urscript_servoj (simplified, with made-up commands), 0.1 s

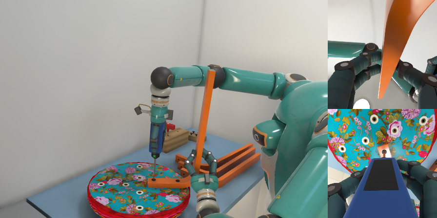R joints 106 18 -70 59 -87 93 -25, 516 75 232, 1 2 -100, -3 -100 -3, 35, tips 0 -25 145, 12 28 146, -12 28 146. L joints 46 56 -78 106 -139 -57 98, 365 39 209, 19 -84 50, 97 24 3, 13, tips 0 23 145, 12 -7 146, -12 -7 144. Torso joints 475. Base. Camera 364 1021 663, 13 -95 -30, -98 -16 7
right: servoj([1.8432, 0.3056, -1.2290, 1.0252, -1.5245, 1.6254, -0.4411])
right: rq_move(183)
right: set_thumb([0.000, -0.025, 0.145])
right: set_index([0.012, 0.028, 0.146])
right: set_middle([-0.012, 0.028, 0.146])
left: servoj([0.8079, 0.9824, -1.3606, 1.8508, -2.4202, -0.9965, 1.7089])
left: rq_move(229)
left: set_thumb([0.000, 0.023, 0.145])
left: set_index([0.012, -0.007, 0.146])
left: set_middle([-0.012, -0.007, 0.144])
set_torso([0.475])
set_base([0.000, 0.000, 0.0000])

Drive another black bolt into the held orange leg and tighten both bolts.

right: servoj([1.8274, 0.3039, -1.2387, 1.0294, -1.5341, 1.6066, -0.4402])
right: rq_move(214)
right: set_thumb([0.000, 0.004, 0.132])
right: set_index([0.012, 0.005, 0.139])
right: set_middle([-0.012, 0.004, 0.139])
left: servoj([0.8148, 0.9864, -1.3568, 1.8565, -2.4218, -0.9945, 1.7097])
left: rq_move(255)
left: set_thumb([0.000, -0.004, 0.133])
left: set_index([0.012, 0.011, 0.137])
left: set_middle([-0.012, 0.015, 0.131])
set_torso([0.473])
set_base([0.000, 0.000, 0.0004])
